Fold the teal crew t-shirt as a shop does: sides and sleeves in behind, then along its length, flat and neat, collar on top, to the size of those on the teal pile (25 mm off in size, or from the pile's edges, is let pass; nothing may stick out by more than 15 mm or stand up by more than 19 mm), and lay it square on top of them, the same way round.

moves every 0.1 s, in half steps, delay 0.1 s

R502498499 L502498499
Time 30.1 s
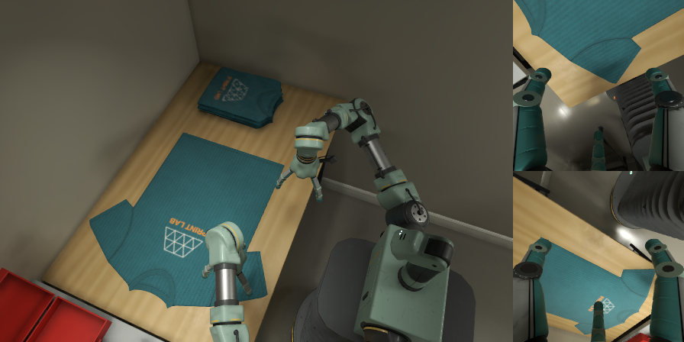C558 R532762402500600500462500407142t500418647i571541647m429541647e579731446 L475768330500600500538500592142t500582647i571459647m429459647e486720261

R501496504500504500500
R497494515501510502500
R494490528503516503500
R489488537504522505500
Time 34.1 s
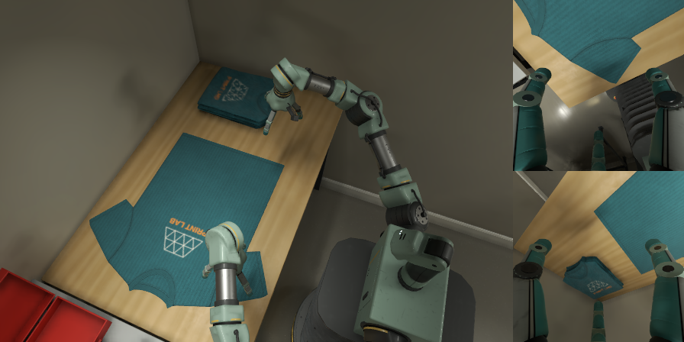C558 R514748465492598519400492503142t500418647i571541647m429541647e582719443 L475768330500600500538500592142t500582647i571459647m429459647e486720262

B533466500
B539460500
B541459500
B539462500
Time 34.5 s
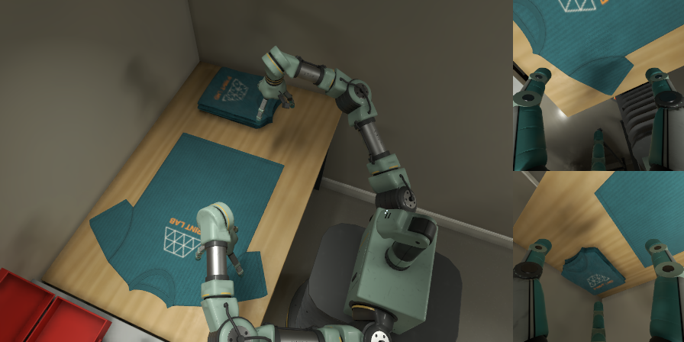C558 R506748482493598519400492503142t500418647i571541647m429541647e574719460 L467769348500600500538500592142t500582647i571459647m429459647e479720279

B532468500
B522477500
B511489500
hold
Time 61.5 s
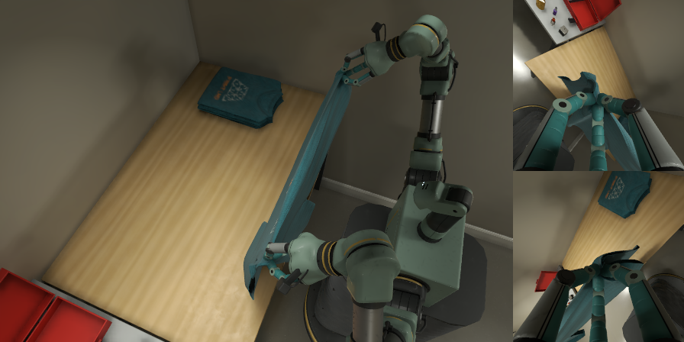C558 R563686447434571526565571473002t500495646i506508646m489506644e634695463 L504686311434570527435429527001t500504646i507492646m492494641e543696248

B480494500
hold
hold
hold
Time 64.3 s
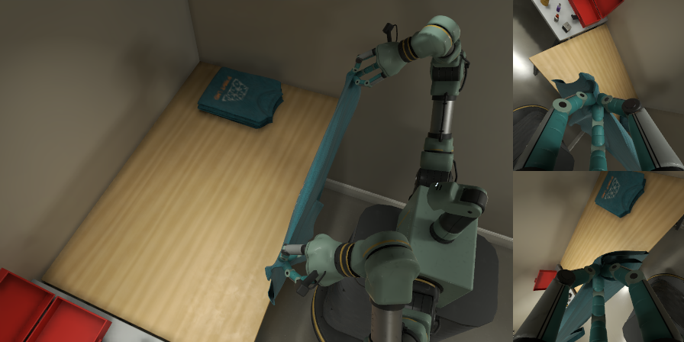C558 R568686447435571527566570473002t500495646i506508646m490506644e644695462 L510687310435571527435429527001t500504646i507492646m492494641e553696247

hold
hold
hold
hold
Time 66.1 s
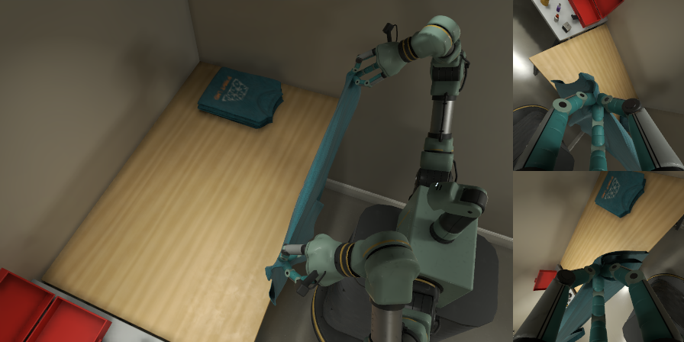C558 R568686447435571527565570473002t500495646i506508646m489506644e644695462 L510687310435571527435429527001t500504646i507492646m492494641e553696247

hold
hold
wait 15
R504506499499500498500 L504506499499500498500
R506516498499500496500 L506516498499500496500
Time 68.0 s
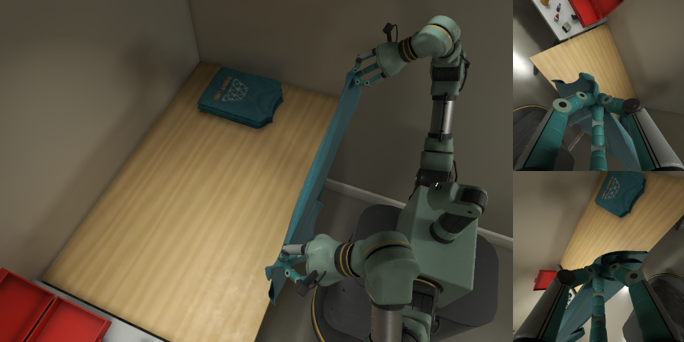C558 R568686447435571527565570473002t500495646i506508646m489506644e644695462 L510687310435571527435429527001t500504646i507492646m492494641e553696247

R509526498498500494500 L507524497498500494500
R509528498497500493500 L506528495497500493500
R509532498495500491500 L507532497495500491500
R507534497497500490500 L507534497497500490500
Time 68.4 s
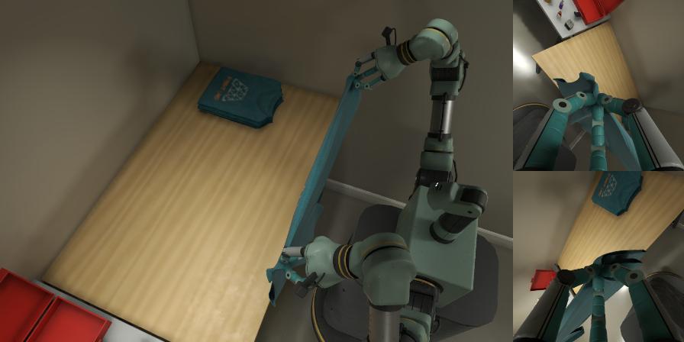C558 R569690447437573526568568472002t500495646i506508646m489506644e645696463 L510690310437573526433432528001t500504646i507492646m492494641e552697246

R509538498497500490500 L507538497497500490500
R509540498497500490500 L506540495497500490500
R509542498494500489500 L506544495496500488500
R507546497496500488500 L507544497496500488500
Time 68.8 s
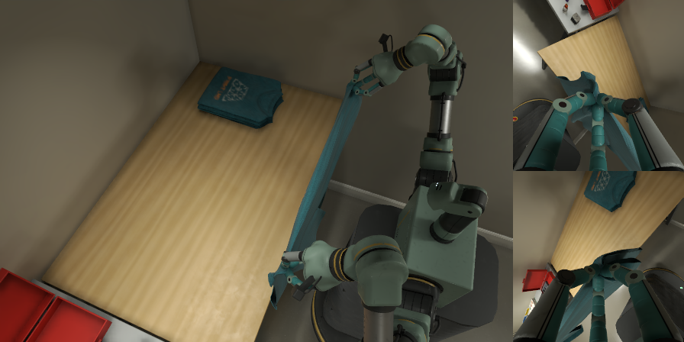C558 R570697446441577524571563471002t500495646i506508646m490506644e644698465 L511697309441577524429436530001t500504646i507492646m492494641e550700244

R506548498496500488500 L507548497494500487500
R504550499496500488500 L505550496494500487500
R504552499494500487500 L503552497494500487500
R504554499494500487500 L503554497494500487500
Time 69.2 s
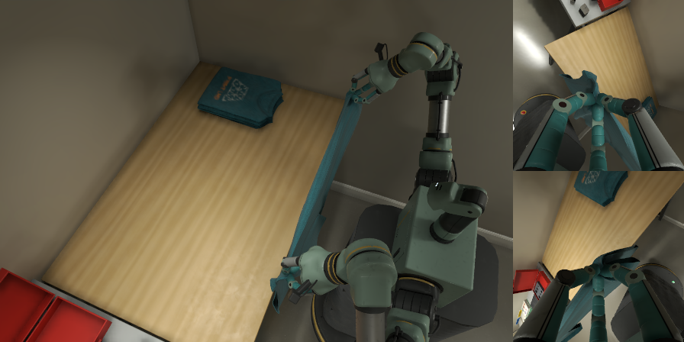C558 R571706446447582522576558469002t500495646i506508646m490506644e644702468 L512706309447582522424443531001t500504646i507492646m492494641e548703243

R503558500494500487500 L502558499494500487500
R502560499494500487500 L502560499494500487500
R500562500494500487500 L500562500494500487500
R500564500494500487500 L500562500494500487500
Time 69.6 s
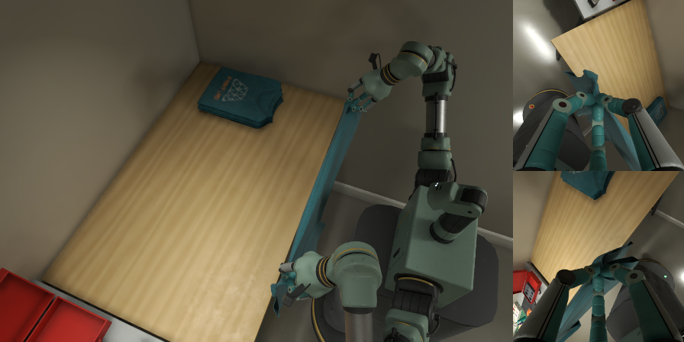C558 R571716446453586519580550467002t500495646i506508646m490506644e642706471 L512716309454587519420450533001t500504646i507492646m492494641e545707242

R498566501494500487500 L497564500494500487500
R498566501494500487500 L497566500494500487500
R498568501494500487500 L497568500494500487500
R498568501494500487500 L497568500494500487500
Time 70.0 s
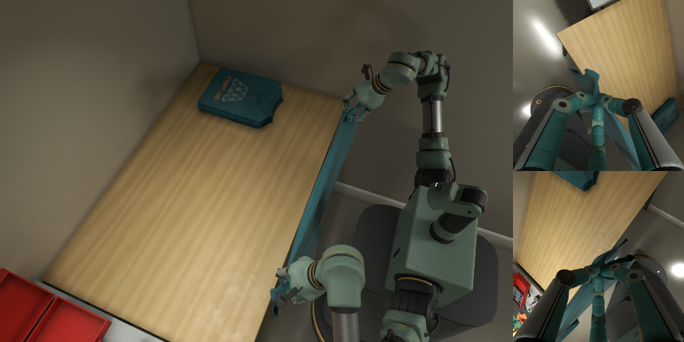C558 R571728446461590516584543465002t500495646i506508646m490506644e640711474 L512728309461591516416458535001t500504646i507492646m492494641e542712241

R497568503493500485500 L497568503496500485500
R495568504493500485500 L496568501496500485500
R494568502494500487500 L494568502494500487500
R493566503496500488500 L490566503494500489500
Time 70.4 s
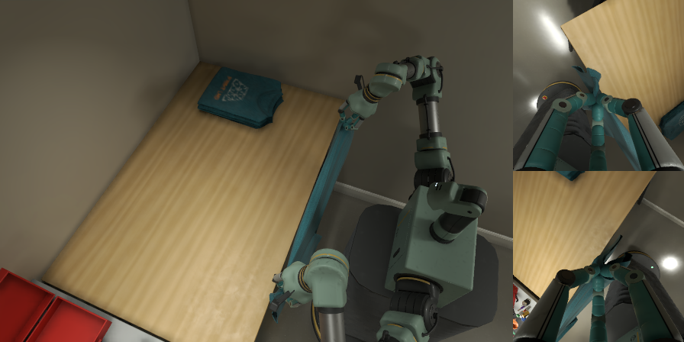C558 R570740446468594513587534464002t500495647i506508646m490506644e638716478 L511740309469594513413466536001t500504646i507492646m492494641e538718240

R487566506497500490500 L485566507495500491500
R481566508497500493500 L481566508497500493500
R473566511497500493500 L475566510498500491500
R469564512497500493500 L469564512497500493500
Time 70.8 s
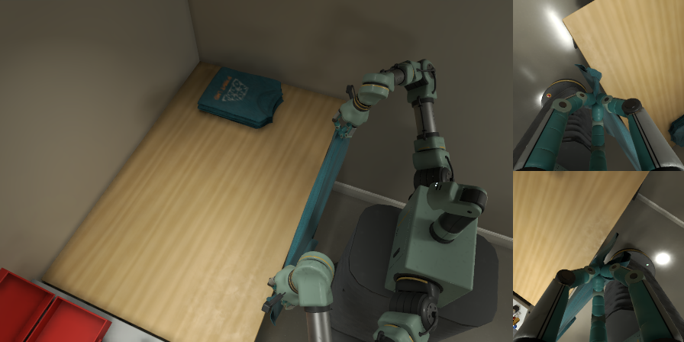C558 R568752447475596510589527463002t500495647i506508646m490506644e635721480 L508752310475596510411473537001t500504646i507492646m492494641e534723241

R464564516497500493500 L463564515497500493500
R460564517497500493500 L459562516497500493500
R458564518497500493500 L457562517497500493500
R457560520497500493500 L455560518497500493500
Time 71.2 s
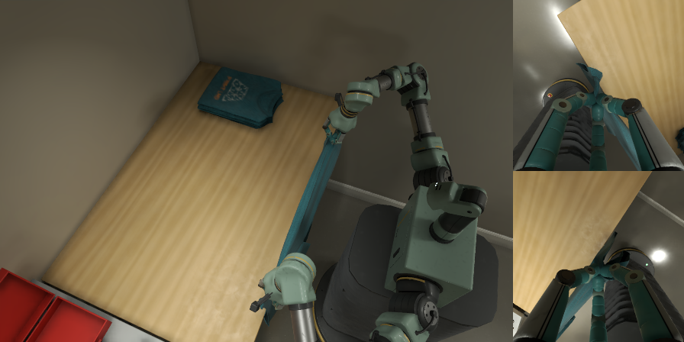C558 R561763450479598508590522463002t500495647i506508646m489506644e630726482 L502763313479598508410478537001t500504646i507492646m492494641e530728243

R455558521498500494500 L455560518498500494500
R454558519498500494500 L454558519498500494500
R455556518498500494500 L455556518498500494500
R455554518497500493500 L455552518497500493500
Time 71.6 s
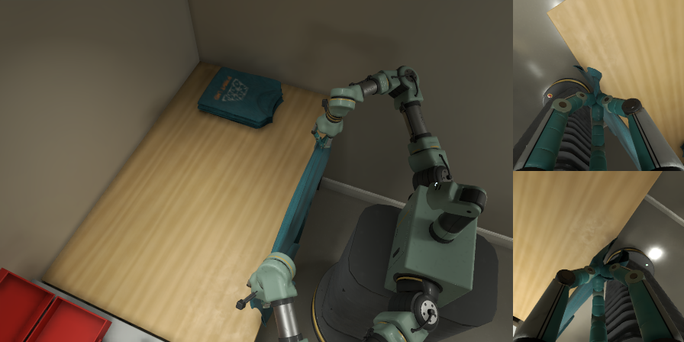C558 R553774453484598506591517462002t500495647i505508645m489506644e624731482 L494774316484598506409483538001t500504646i507492646m492494641e525732247

R458550518498500494500 L457550517498500494500
R458550518498500494500 L457548517498500494500
R458546518499500496500 L457548517499500496500
R458546518499500496500 L457546517499500496500
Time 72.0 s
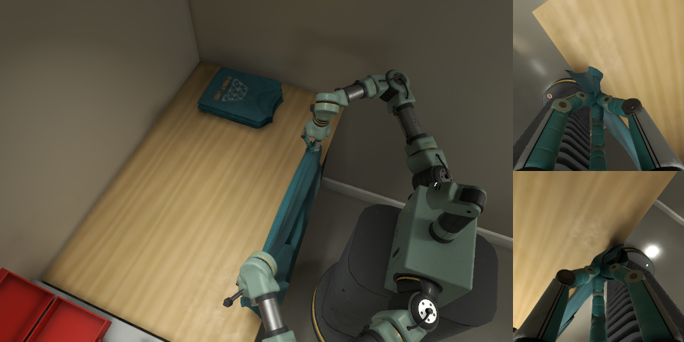C558 R546784456488599504592513462002t500495647i505508645m489506644e617734482 L487784319488599505408487538001t500504646i507492646m492494641e521736252

R458544518499500496500e456512490 L457544517499500496500
R457544517499500496500 L457542517497500497500
R455540518499500496500 L457540517497500497500
R455538518 L457540517497500497500
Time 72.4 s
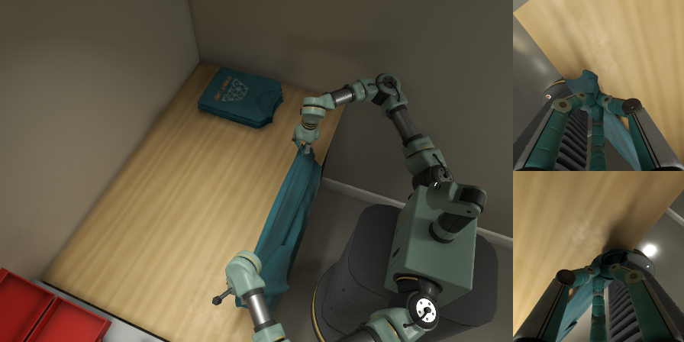C558 R538792460491600504592509462002t500495647i505508645m489506644e610737480 L479792322492600504408491538001t500504646i507492646m492494641e517740258

R458536518497500497500 L457536517499500496500
R458536518497500497500 L457536517499500496500
R460534517497500497500 L457532517
R460532517 L460532517497500497500
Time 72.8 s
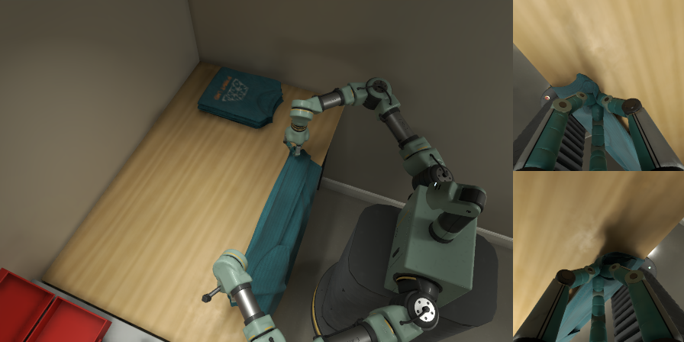C558 R530799463494600502592506462002t500495647i505508645m489506644e603740478 L471799326494600503408494538001t500504646i507492646m492494641e513743265

R460528517500500497500 L461528516
R461526516500502497500 L463528515497500497500
R464526516499500496500 L463524515
R466524515 L464524513499500498500
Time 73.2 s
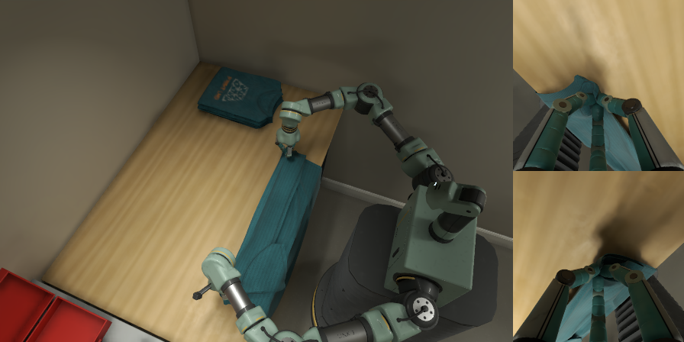C558 R523805466496600501592504462002t500495647i505508645m489506644e596743475 L464805329497600501408496538001t500504646i507492646m492494641e510745272

R466522515499500498500 L466520515499500498500
R467520514499500498500 L469520512499500498500
R472516513 L470518511499500498500
R473516511500500497500 L473516511499500498500
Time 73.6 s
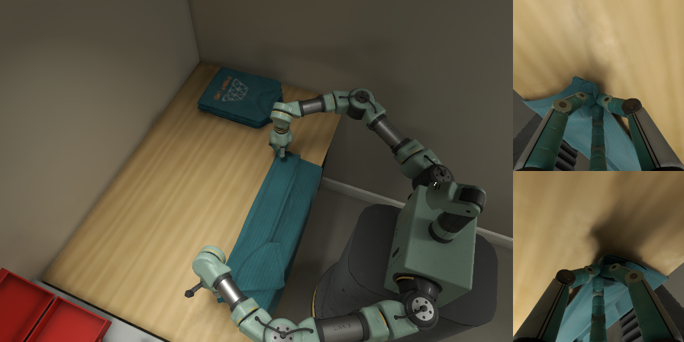C558 R517809468498600500592502462002t500495647i505508645m489506644e589745472 L458809331498600501408498538001t500504646i507492646m492494641e508748280

R476514509 L475512510
R479512509 L479510509499500498500
R487506506 L488508504
L496502501
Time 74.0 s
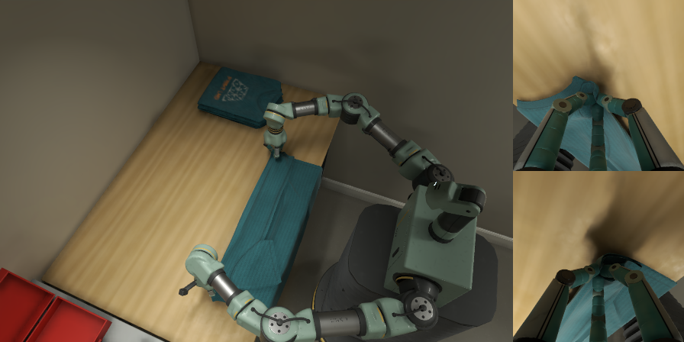C558 R512812470500600500592500462002t500495647i505508645m489506644e583747468 L453812333500600500408500538001t500504646i507492646m492494641e507749287

R500498500500500500500
hold
hold
hold
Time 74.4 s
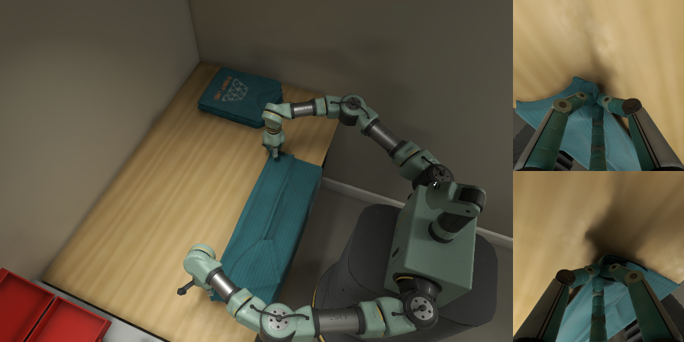C558 R511813471500600500593500462002t500495647i505508645m489506644e582748467 L452812333500600500408500539001t500504646i507492646m492494641e507750288

hold
hold
hold
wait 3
B501500500
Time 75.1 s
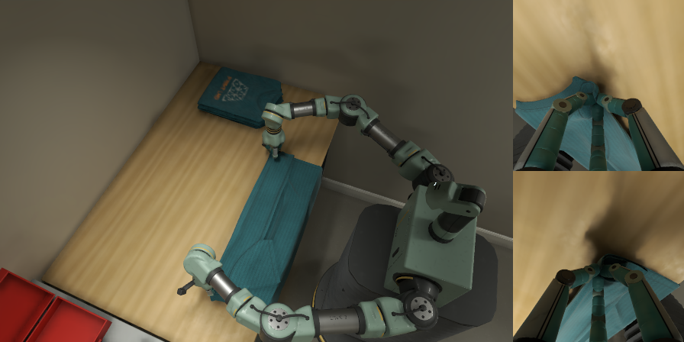C558 R511813471500600500592500462002t500495647i505508645m489506644e582748467 L452812333500600500408500539001t500504646i507492646m492494641e507750288

B507500500
B517500500
B528500500
B537500500
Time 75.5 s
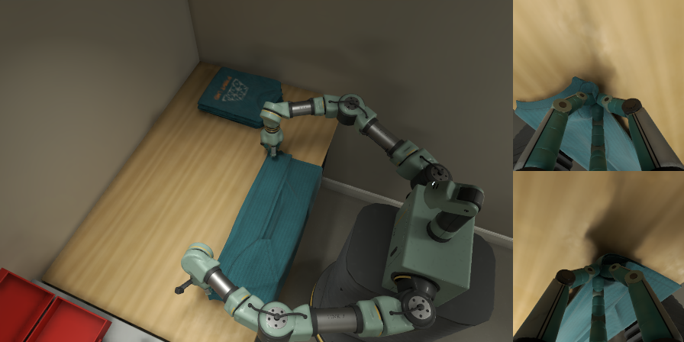C558 R508812472499600500592501462002t500495647i505508645m489506644e579748468 L449812335499600500408499538001t500504646i507492646m492494641e504750289

B543500500
B545500500
B542500500
B536500500
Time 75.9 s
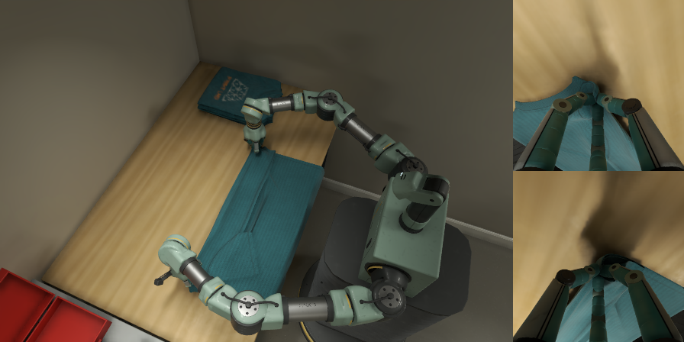C558 R490813479500600500592500462002t500495647i505508645m489506644e563748475 L431813342500600500408500539001t500504646i507492646m492494641e489750296

B528500500
B517500500
hold
B501500500
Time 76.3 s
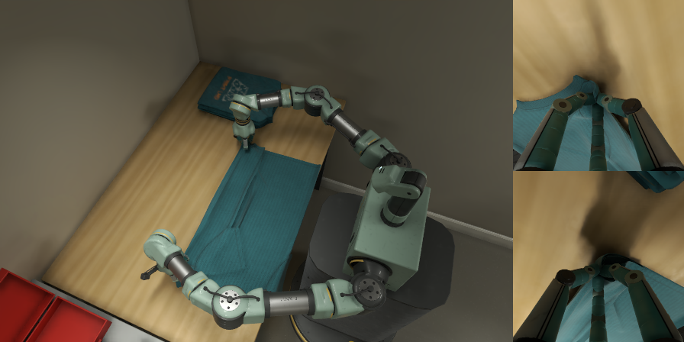C558 R481813483500600500592500462002t500495647i505508645m489506644e553747480 L422813346500600500408500539001t500504646i507492646m492494641e478750299

B501500500
B502500500
B503500500
B505500500
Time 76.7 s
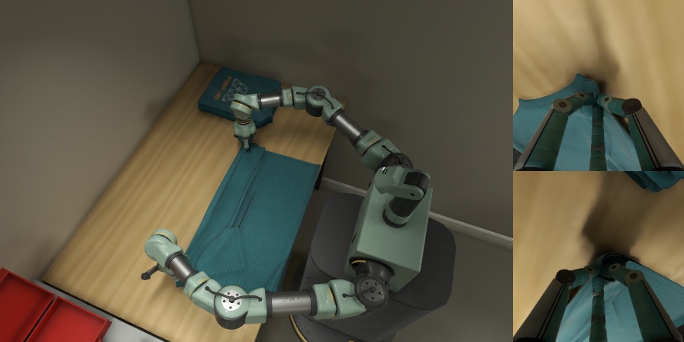C558 R481812483500600500593500462002t500495647i505508645m489506644e552748480 L422812346500600500408500539001t500504646i507492646m492494641e477750300

B506500500
B506500500
B507500500
B508500500
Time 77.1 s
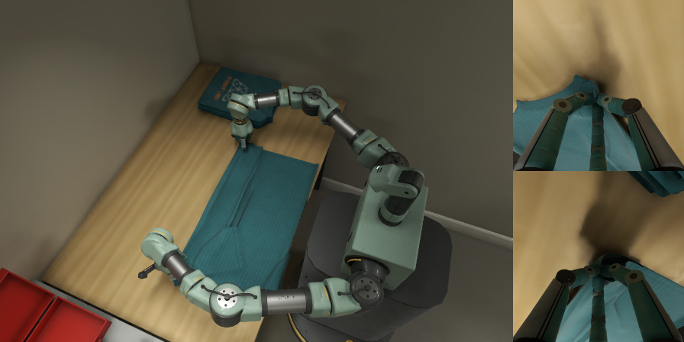C558 R479813484500600500592500462002t500495647i505508645m489506644e550748481 L420813347500600500408500539001t500504646i507492646m492494641e475750301

B509500500
B509500500
B509500500
R504496499 B510500500
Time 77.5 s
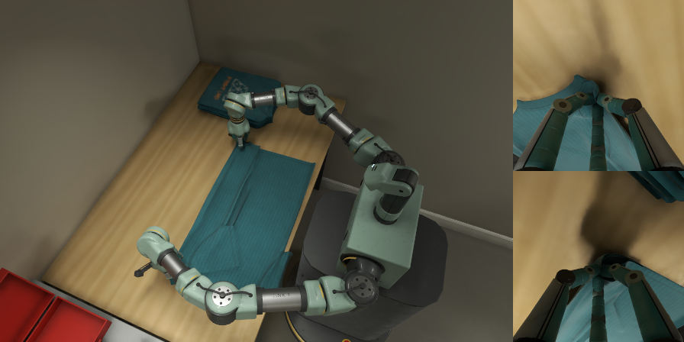C558 R475813486500600500592500462002t500495647i505508645m489506644e547748482 L416812348500600500408500539001t500504646i507492646m492494641e472750303

B511500500
B511500500
B511500500
B511500500
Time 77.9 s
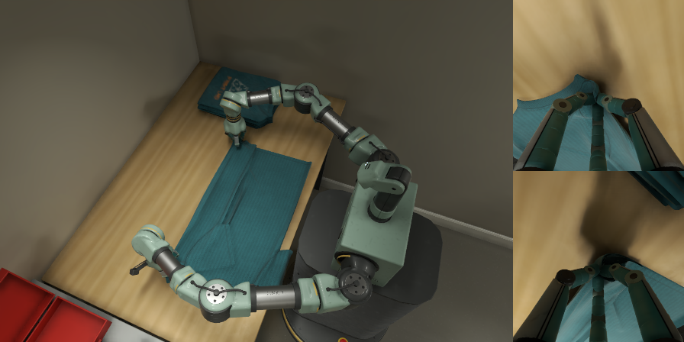C558 R471813487500600500592500462002t500495647i505508645m489506644e543748484 L412812350500600500408500539001t500504646i507492646m492494641e468750304

B511500500
B511500500
B511500500
B511500500
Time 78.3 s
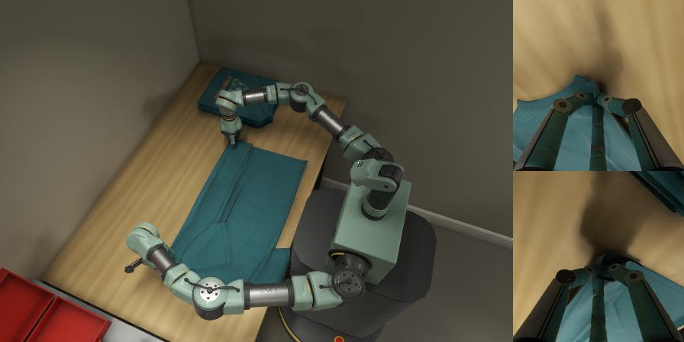C558 R467813489500600500592500462002t500495647i505508645m489506644e539748485 L408812352500600500408500539001t500504646i507492646m492494641e463750306

B511500500
B511500500
B510500500
B509500500
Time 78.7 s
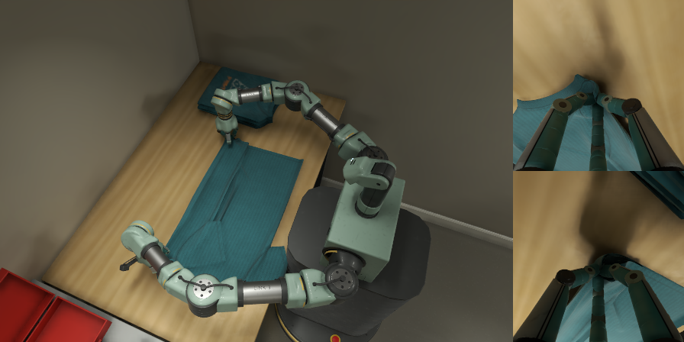C558 R463813491500600500592500462002t500495647i505508645m489506644e534748487 L404812353500600500408500539001t500504646i507492646m492494641e459750308

B508500501
B508500501
B507500500
B507500499
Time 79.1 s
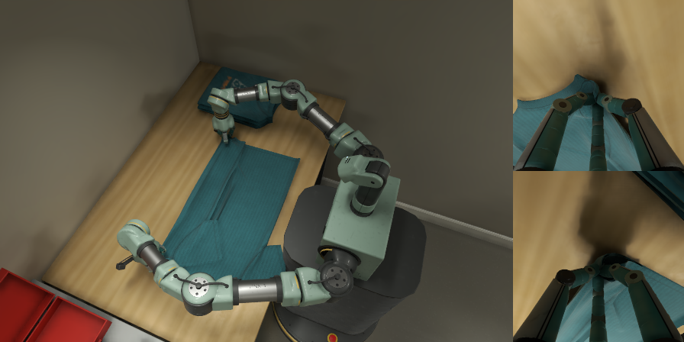C558 R459812492500600500593500462002t500495647i505508645m489506644e531748488 L401812354500600500408500538001t500504646i507492646m492494641e456750309

B506500500
B505500500
B504500500
hold
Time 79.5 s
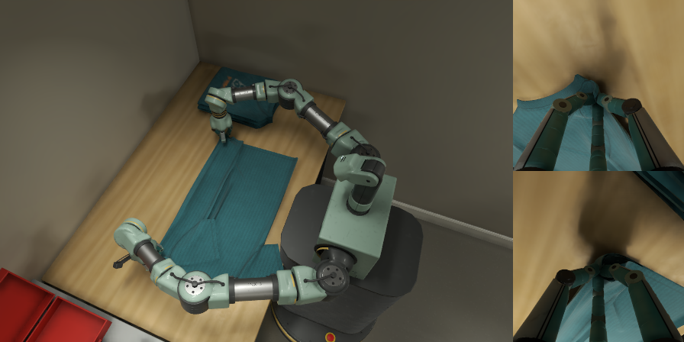C558 R457813493500600500593500462002t500495647i505508645m489506644e529748489 L398812356500600500408500539001t500504646i507492646m492494641e454750310

B502500500
hold
hold
hold
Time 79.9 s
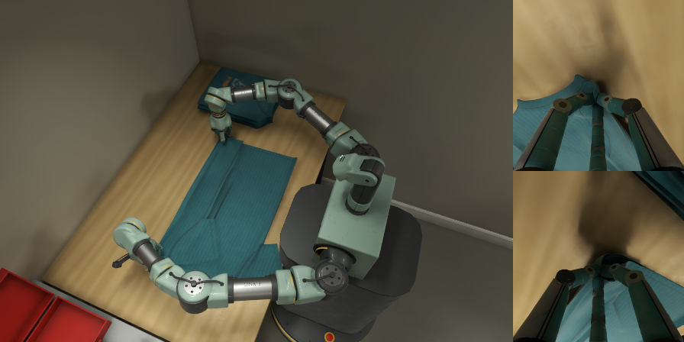C558 R457813493500600500592500462002t500495647i505508645m489506644e528748490 L398812356500600500408500538001t500504646i507492646m492494641e453750310

hold
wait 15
R497502500501500502500 L498502501501500502500
R491508502501500504500 L493508503501500504500
R484514505502500506500 L485514507502500506500
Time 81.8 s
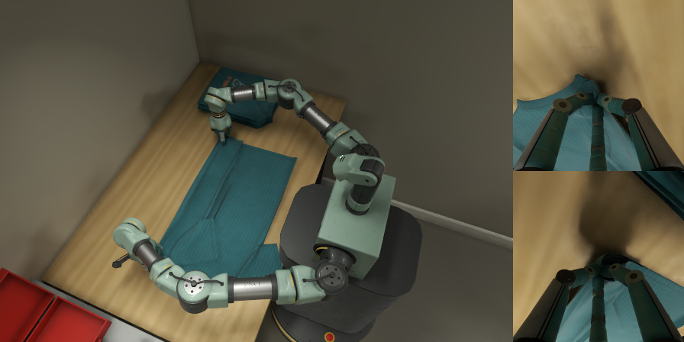C558 R456813493500600500593501462002t500495647i505508645m489506644e528748490 L397813356499600500408499539001t500504646i507492646m492494641e453750310

R479518509503500507500 L481518508503500507500
R478518510503500507500 L479520509503500507500
R476520509505500509500 L479522509503500507500
R479516509503502507500 L482518509503500507500
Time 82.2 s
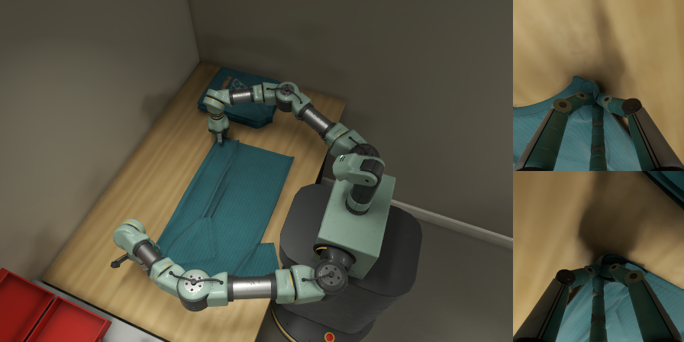C558 R452816495496600502592505462002t500495647i505508645m489506644e526750489 L394816358496600502408495538001t500504646i507492646m492494641e452752312

R482514507503502507500 L485514507503500507500
L493508503
L497502500
hold
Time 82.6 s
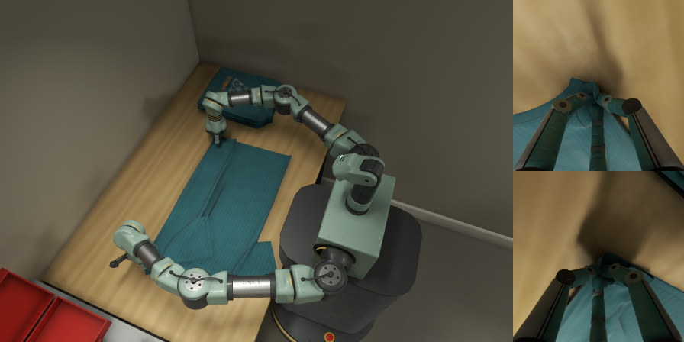C558 R449819496492600503592509461002t500495647i505508645m489506644e524753488 L391819359492600503408492538001t500504646i507492646m492494641e452755314

R503498500
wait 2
Rt500528479i471478471m529484476 Lt500474481i469522470m520513484
Rt500517487i481484482m519489486 Lt500485489i479516481m512508492
Rt500492497i504497496m499501498 Lt500509499i502503496m494498502
Rt500477500i521508501m484510503 Lt500524501i519493500m481490506
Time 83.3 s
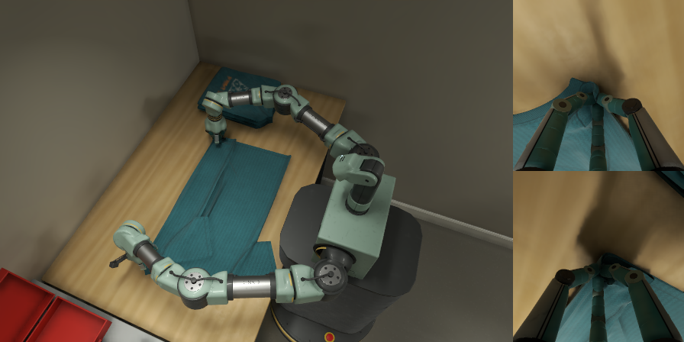C558 R449819496492600503592509461002t500493646i505507645m489505644e524753488 L391819359492600503408491538001t500505646i507492646m492494641e452755314

Rt500475500i525510502m481513503 Lt500525501i524490502m478487506
Rt500479501i521511503m482512503 Lt500521501i521490503
R503496497t500491500i509505501m492505501 Lt500509500i509495501m493496501
Rt500498501m498501501 Li502499500
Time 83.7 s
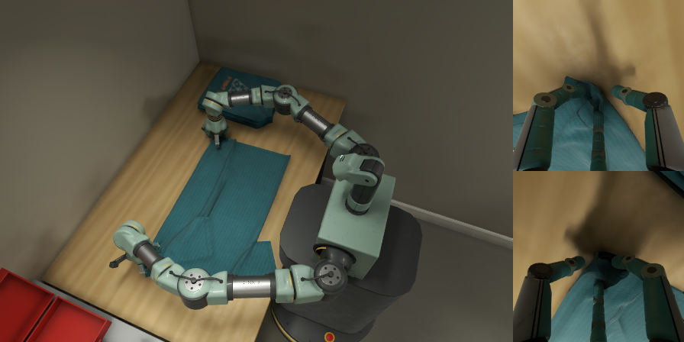C558 R449819496492600503592509461050t500467646i529516646m471517646e524753488 L390819359492600503408491538049t500533646i528484647m471484646e452755314

Ri499500500m501499500
Lt500499500
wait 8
R503486497 L504484499
R504472499 L504472499
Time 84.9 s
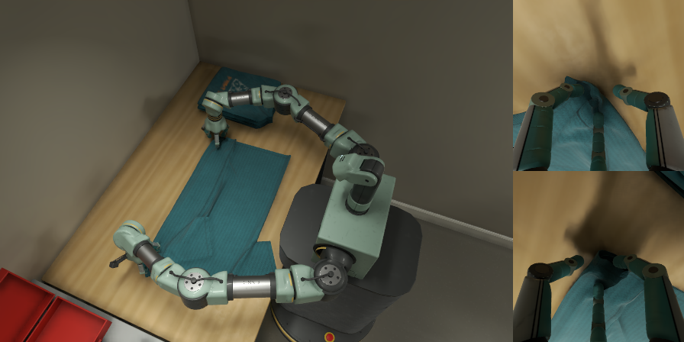C558 R449819496492600503592509461050t500467647i529517646m471517646e524753488 L391819359492600503408491538050t500533646i529483647m471483646e452755314

R507456497 L507456497
R512446496 L513448494
R519440492 L519440492
R524436491 L525436490
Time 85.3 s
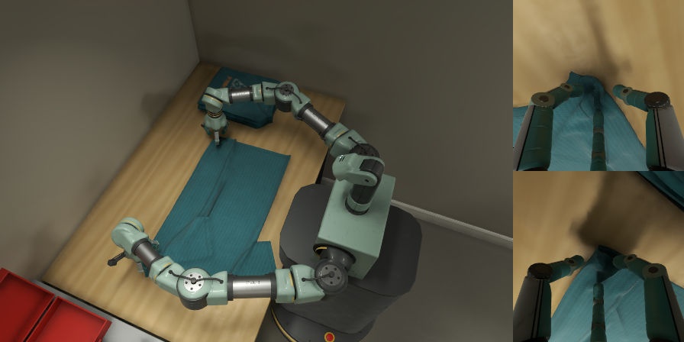C558 R450812496492600504592509462050t500467647i529517646m471517646e525750488 L392812359492600503408491538050t500533646i529483647m471483646e452752313

R533434486 L534434488
R539432484 L541432484
R546434481 L549434481
R550436480 L555438479
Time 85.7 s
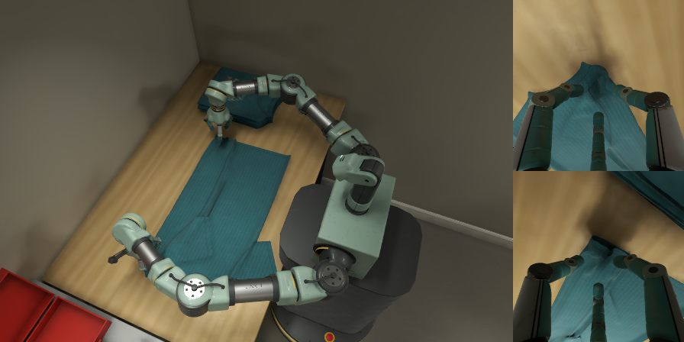C558 R455801494492600504592509461050t500467647i529517646m471517646e530743491 L397801357492600503408491538050t500533646i529483647m471483646e454745307

R554444477499498498500 L559444478
R554450477 L559450478
R550458480 L555456479
R545466482 L546466481
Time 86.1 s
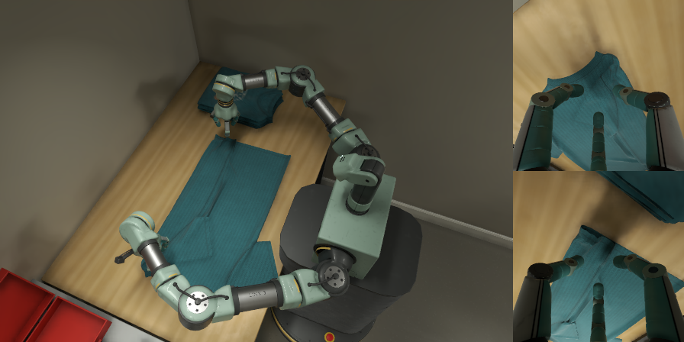C558 R464792490492600503592509462050t500467647i529517646m471517646e538737495 L406792353491600503408491538050t500533646i529483647m471483646e456739298

R530478489 L531478488
R515488493
hold
hold
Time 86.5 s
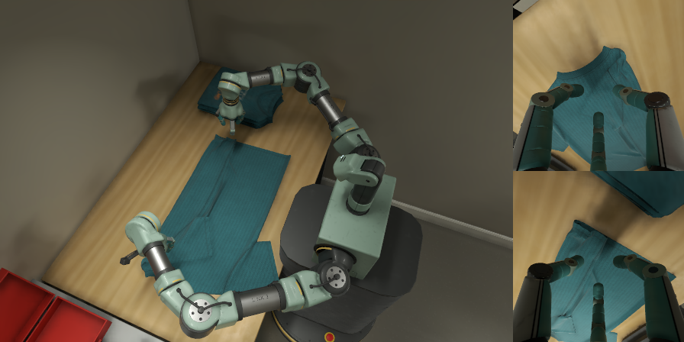C558 R468789488492600503592509462050t500467647i529517646m471517646e543734497 L411789351492600503408491538050t500533646i529483647m471483646e458737293

hold
B499500500
B490500500
B475500500
